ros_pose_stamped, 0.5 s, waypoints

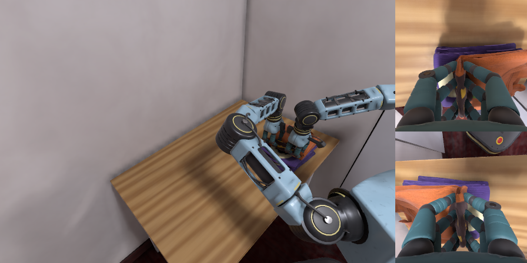R 433 62 88, 12 -10 -99, -54 83 -15, 5, tips 18 -12 131, 19 9 132, -19 8 131, -19 -12 131. L 520 121 88, 4 -15 -99, 55 -82 15, 6, tips 18 10 131, 19 -12 132, -19 -12 131, -19 11 131. Base. Camera -140 492 737, 78 -4 -63, -12 -99 -9
right_pose: {position: {x: 0.4332, y: 0.0623, z: 0.0880}, orientation: {x: -0.288, y: 0.954, z: -0.066, w: 0.045}}
right_gripper: {position: 0.0048}
right_thumb: {thumb_x: 0.0183, thumb_y: -0.0123, thumb_z: 0.1309}
right_index: {index_x: 0.0186, index_y: 0.0087, index_z: 0.1315}
right_middle: {middle_x: -0.0186, middle_y: 0.0081, middle_z: 0.1314}
right_ring: {ring_x: -0.0186, ring_y: -0.0124, ring_z: 0.1315}
left_pose: {position: {x: 0.5203, y: 0.1209, z: 0.0876}, orientation: {x: 0.955, y: 0.286, z: 0.000, w: 0.079}}
left_gripper: {position: 0.0056}
left_thumb: {thumb_x: 0.0184, thumb_y: 0.0097, thumb_z: 0.1308}
left_index: {index_x: 0.0186, index_y: -0.0120, index_z: 0.1316}
left_middle: {middle_x: -0.0186, middle_y: -0.0117, middle_z: 0.1315}
left_ring: {ring_x: -0.0186, ring_y: 0.0108, ring_z: 0.1308}
base: {forward: 0.0000, left: 0.0000, turn_left: 0.000}

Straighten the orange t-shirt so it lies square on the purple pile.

right_pose: {position: {x: 0.4265, y: 0.0721, z: 0.0994}, orientation: {x: -0.290, y: 0.956, z: -0.035, w: 0.033}}
right_gripper: {position: 0.0000}
right_thumb: {thumb_x: 0.0185, thumb_y: 0.0047, thumb_z: 0.1233}
right_index: {index_x: 0.0186, index_y: -0.0159, index_z: 0.1180}
right_middle: {middle_x: -0.0186, middle_y: -0.0152, middle_z: 0.1187}
right_ring: {ring_x: -0.0186, ring_y: 0.0110, ring_z: 0.1196}
left_pose: {position: {x: 0.5147, y: 0.1304, z: 0.0989}, orientation: {x: 0.957, y: 0.287, z: -0.008, w: 0.047}}
left_gripper: {position: 0.0000}
left_thumb: {thumb_x: 0.0184, thumb_y: -0.0057, thumb_z: 0.1236}
left_index: {index_x: 0.0186, index_y: 0.0119, index_z: 0.1191}
left_middle: {middle_x: -0.0186, middle_y: 0.0124, middle_z: 0.1185}
left_ring: {ring_x: -0.0186, ring_y: -0.0112, ring_z: 0.1190}
base: {forward: 0.0001, left: 0.0001, turn_left: 0.000}
